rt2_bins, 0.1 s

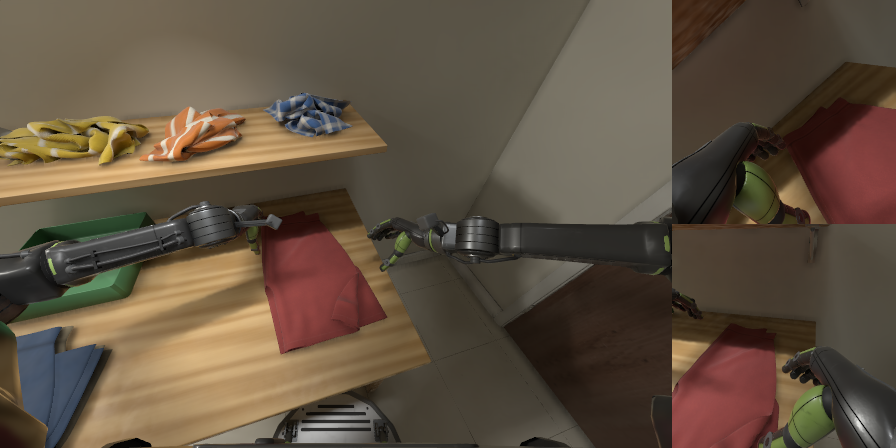R 447 -107 155, -8 59 -80, 99 16 2, 83, tips 15 -2 125, 21 96 126, 4 96 126, -13 96 121, -28 96 107. L 509 212 142, 16 -1 -99, -98 -10 -16, 81, tips 15 1 124, 21 -95 125, 4 -95 125, -13 -96 122, -27 -96 107. Base. Head 0 46. Camera 102 -1 604, 70 0 -72, 0 -100 0

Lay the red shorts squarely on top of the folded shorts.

0 133 134 126 121 127 130 25 128 128 128 128 128 128 128 128 128 128 128 128 128 128 128 125 125 127 124 130 128 28 128 128 128 128 128 128 128 128 128 128 128 128 128 128 128 128 128 128 128 128
